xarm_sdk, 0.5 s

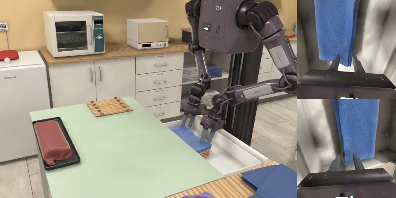R 168 -96 743, 27 -1 -96, 96 0 27, 40. L 169 86 742, 27 0 -96, -96 0 -27, 40. Base. Camera 1023 1096 1482, -42 -83 -38, -89 45 2
right.set_servo_cartesian([167.8, -96.0, 742.8, 164.1, 0.3, 89.7])
right.set_gripper_position(310)
left.set_servo_cartesian([169.4, 86.3, 742.1, -164.1, -0.2, -89.8])
left.set_gripper_position(309)
base.move(0.0, 0.0, 0.0)

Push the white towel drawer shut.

right.set_servo_cartesian([148.2, -95.4, 765.7, 174.9, 0.0, 89.9])
left.set_servo_cartesian([150.0, 85.8, 764.8, -174.8, -0.2, -89.9])
